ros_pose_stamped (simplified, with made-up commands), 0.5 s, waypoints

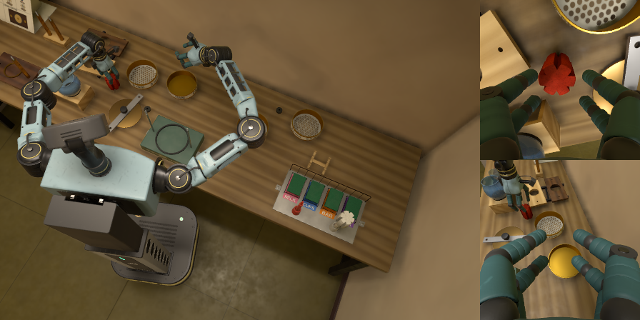R 603 -140 1115, 40 71 -58, 87 -49 0, 30, tips 18 -23 131, 19 23 131, -19 23 131, -19 -23 131. L 610 230 881, 0 0 -100, -60 -80 0, 50, tips 19 33 131, 19 -33 131, -19 -33 131, -19 34 131. Base. Camera -288 -434 2283, 38 1 -93, 13 -99 4
right_pose: {position: {x: 0.6035, y: -0.1400, z: 1.1145}, orientation: {x: -0.769, y: -0.448, z: -0.394, w: 0.230}}
right_gripper: {position: 0.0297}
right_thumb: {thumb_x: 0.0185, thumb_y: -0.0231, thumb_z: 0.1312}
right_index: {index_x: 0.0186, index_y: 0.0229, index_z: 0.1310}
right_middle: {middle_x: -0.0186, middle_y: 0.0228, middle_z: 0.1308}
right_ring: {ring_x: -0.0186, ring_y: -0.0232, ring_z: 0.1312}
left_pose: {position: {x: 0.6096, y: 0.2303, z: 0.8807}, orientation: {x: -0.948, y: 0.318, z: -0.001, w: 0.002}}
left_gripper: {position: 0.0503}
left_thumb: {thumb_x: 0.0187, thumb_y: 0.0333, thumb_z: 0.1308}
left_index: {index_x: 0.0186, index_y: -0.0333, index_z: 0.1313}
left_middle: {middle_x: -0.0186, middle_y: -0.0334, middle_z: 0.1312}
left_ring: {ring_x: -0.0186, ring_y: 0.0335, ring_z: 0.1313}
base: {forward: 0.0000, left: 0.0000, turn_left: 0.000}

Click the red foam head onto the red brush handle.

right_pose: {position: {x: 0.6038, y: -0.1400, z: 1.1144}, orientation: {x: -0.769, y: -0.449, z: -0.394, w: 0.229}}
right_gripper: {position: 0.0303}
right_thumb: {thumb_x: 0.0185, thumb_y: -0.0232, thumb_z: 0.1312}
right_index: {index_x: 0.0186, index_y: 0.0235, index_z: 0.1309}
right_middle: {middle_x: -0.0186, middle_y: 0.0229, middle_z: 0.1308}
right_ring: {ring_x: -0.0186, ring_y: -0.0242, ring_z: 0.1312}
left_pose: {position: {x: 0.6130, y: 0.2321, z: 0.8333}, orientation: {x: -0.947, y: 0.322, z: 0.001, w: 0.001}}
left_gripper: {position: 0.0273}
left_thumb: {thumb_x: 0.0187, thumb_y: 0.0209, thumb_z: 0.1296}
left_index: {index_x: 0.0186, index_y: -0.0155, index_z: 0.1280}
left_middle: {middle_x: -0.0186, middle_y: -0.0156, middle_z: 0.1280}
left_ring: {ring_x: -0.0186, ring_y: 0.0158, ring_z: 0.1281}
base: {forward: 0.0000, left: 0.0001, turn_left: 0.000}
